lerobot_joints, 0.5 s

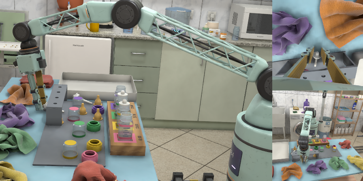R joints 16 67 44 1 82 3, 990 -266 33, -21 7 -97, -31 -95 0, 34. Torso joints 29. Base. Camera 732 1453 683, -10 -95 -31, -99 8 8
{"j1.pos": 15.7, "j2.pos": 67.2, "j3.pos": 43.6, "j4.pos": 0.6, "j5.pos": 82.1, "j6.pos": 2.5, "grip.pos": 19, "t1.pos": 29.4, "forward.pos": 0.0, "left.pos": 0.0, "turn_left.pos": 0.0}

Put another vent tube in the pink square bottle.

{"j1.pos": 15.7, "j2.pos": 67.2, "j3.pos": 43.6, "j4.pos": 0.6, "j5.pos": 82.2, "j6.pos": 2.5, "grip.pos": 6, "t1.pos": 29.4, "forward.pos": 0.0, "left.pos": 0.0, "turn_left.pos": 0.0}
